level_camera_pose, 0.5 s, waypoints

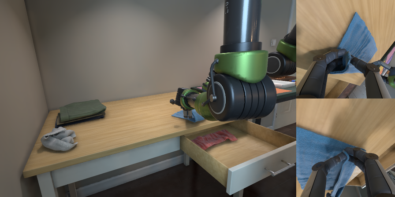R 383 334 995, 7 97 -25, 88 -17 -44, 0, tips 0 -6 141, 12 7 144, -12 9 145. L 205 325 848, 20 81 55, 22 -58 78, 0, tips 0 6 141, 12 -6 144, -12 -6 144. Base. Camera 1184, -1 26 97, 100 5 0
R596583499507597475588483456000t500500500i500500500m500500500 L551581462520581555522442578000t500500500i500500500m500500500 B500500500

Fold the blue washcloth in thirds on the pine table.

R595584499507597475588483456011t500490504i500508502m500506501 L550581463516579560522438575011t500510504i500491503m500491503
